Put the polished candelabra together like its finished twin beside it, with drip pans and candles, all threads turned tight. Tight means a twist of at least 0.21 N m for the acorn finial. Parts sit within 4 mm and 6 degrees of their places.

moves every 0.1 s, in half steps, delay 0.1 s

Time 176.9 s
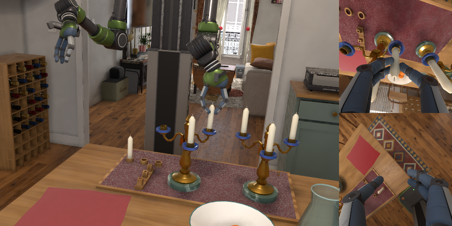C518 R393559586488594468437518575051t500465645i512533646m488533646e428548680 L539592545495596473600503491009t500515644i512489646m488488645e540543643

hold
Lt500491496i500510496m500507497
Lt500498500i500502500m500501500
Lt500501500i500499500m500499500
L499512496t500502500i500497500m500498500
L499486496t500503500i500496500m500497500
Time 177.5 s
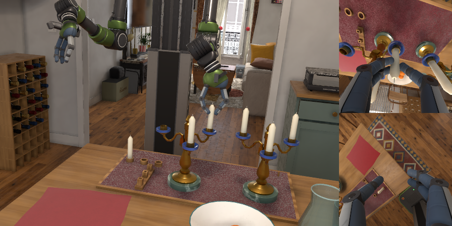C518 R393559586488594468437518576051t500465645i512533646m488533646e428548680 L539593545494596474600503491012t500517645i512488646m488486646e540543643

L500458497t500506500i500491500m500494500
L499434498499506498500t500511500i500486500m500489500
L493426504499512498500t500508501i500489501m500490501
L471438519500520497500
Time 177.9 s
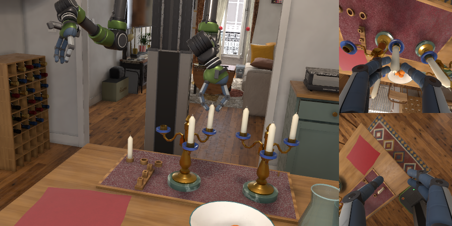C518 R393559586488594468437517576051t500465645i512533646m488533646e428548680 L539586545494596473599503490030t500525645i512477646m488478646e540543643

L450462537499530496500i500498500
L429504555499540493500
L415542567499550493500
L406568572498556491500
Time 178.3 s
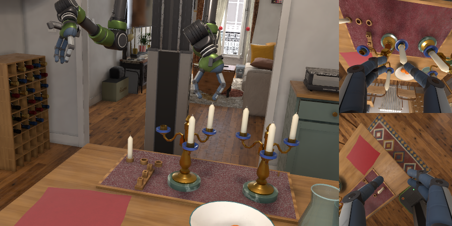C518 R393559586488594468437517576051t500465645i512533646m488533646e428548680 L531580552492596474596500473036t500527646i512474647m488474647e539546652

L401580571496560493500
L395584565496562493500
L390584556495562494500
L384582546494562492500
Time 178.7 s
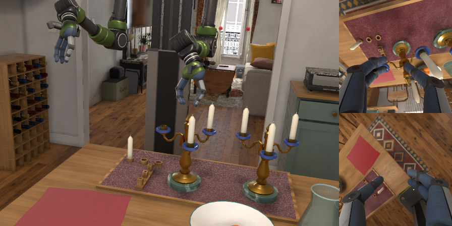C518 R393559586488594468437518576051t500465645i512533646m488533646e428548680 L515592564489596475582495442036t500527646i512474647m488474647e540548664

L379580537492560494500
L373576527490558495500
L371574518490554495500
L367572510489550496500
